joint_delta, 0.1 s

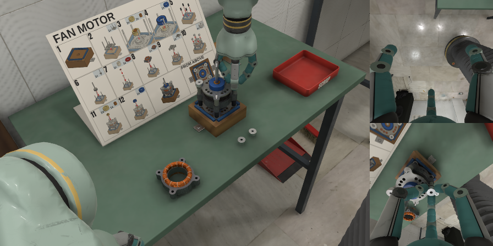R joints 104 46 -106 92 -112 100 31, 532 -285 125, 0 1 -100, -95 30 0, 15, tips 0 -16 146, 13 8 146, -14 8 146. L joints 114 43 -104 85 -112 115 -88, 539 290 231, 0 0 -100, 0 -100 0, 142, tips 0 82 147, 71 -41 147, -71 -41 147. Torso joints 350. Base. Camera 377 362 676, 29 -63 -72, -93 -35 -7

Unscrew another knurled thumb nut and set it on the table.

R503500497502500499466501t500499500i501500500m499500500 B500500500
